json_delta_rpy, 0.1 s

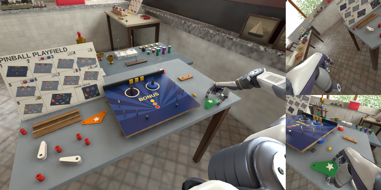R 313 -714 816, 7 44 -90, 100 -7 4, 36, tips 16 12 124, 16 82 126, 6 45 63, -10 43 55, -22 42 50. L 383 440 1006, 0 0 -100, -99 10 0, 46, tips 15 -5 124, 15 -89 125, 6 -44 75, -10 -40 66, -21 -39 60. Base. Head -39 40. Camera 115 -53 1334, 59 -49 -65, -64 -77 0

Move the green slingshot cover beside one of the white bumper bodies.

{"right": {"position": {"x": 0.1, "y": 0.1, "z": 0.9}, "grip": 0.43, "thumb": {"thumb_x": -0.8, "thumb_y": -1.3, "thumb_z": -0.1}}, "left": {"grip": 0.47}}
